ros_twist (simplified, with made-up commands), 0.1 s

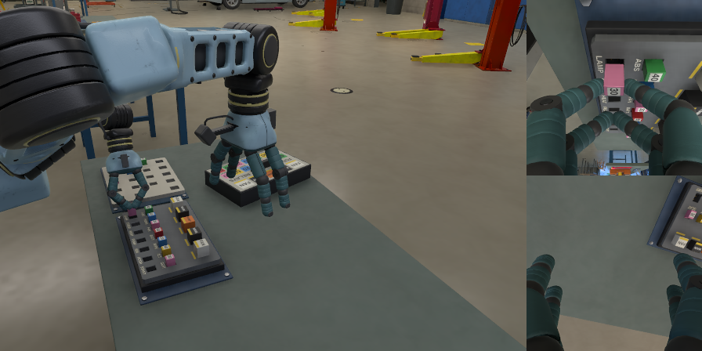R 332 -397 274, 0 0 -100, 0 100 0, 112, tips 19 -66 131, 19 66 131, -19 66 131, -19 -66 131. L 313 19 61, -14 -43 -89, 95 -31 0, 14, tips 19 15 131, 19 -15 131, -19 -7 128, -19 5 128. Base. Camera -57 -840 599, 61 64 -46, 73 -68 2

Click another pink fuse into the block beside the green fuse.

right_twist: {linear: {x: 0.000, y: 0.000, z: 0.000}, angular: {x: 0.00, y: 0.00, z: 0.00}}
right_gripper: {position: 0.112}
right_thumb: {thumb_x: 0.000, thumb_y: 0.000, thumb_z: 0.000}
right_index: {index_x: 0.000, index_y: 0.000, index_z: 0.000}
right_middle: {middle_x: 0.000, middle_y: 0.000, middle_z: 0.000}
right_ring: {ring_x: 0.000, ring_y: 0.000, ring_z: 0.000}
left_twist: {linear: {x: 0.002, y: 0.001, z: -0.006}, angular: {x: 0.00, y: 0.05, z: -0.05}}
left_gripper: {position: 0.000}
left_thumb: {thumb_x: 0.000, thumb_y: 0.000, thumb_z: 0.000}
left_index: {index_x: 0.000, index_y: 0.000, index_z: 0.000}
left_middle: {middle_x: 0.000, middle_y: 0.000, middle_z: 0.000}
left_ring: {ring_x: 0.000, ring_y: 0.000, ring_z: 0.000}
cmd_vel: {linear: {x: 0.000, y: 0.000}, angular: {z: 0.00}}
